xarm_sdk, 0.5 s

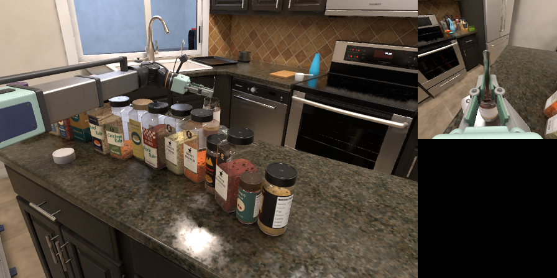R 893 146 194, 66 -70 -26, -73 -68 0, 9. Camera 254 -530 456, 62 65 -44, 73 -68 3
arm.set_servo_cartesian([893.2, 145.5, 194.2, -179.4, -74.7, -47.6])
arm.set_gripper_position(84)

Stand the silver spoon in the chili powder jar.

arm.set_servo_cartesian([891.6, 147.1, 196.1, -179.4, -74.8, -47.6])
arm.set_gripper_position(351)
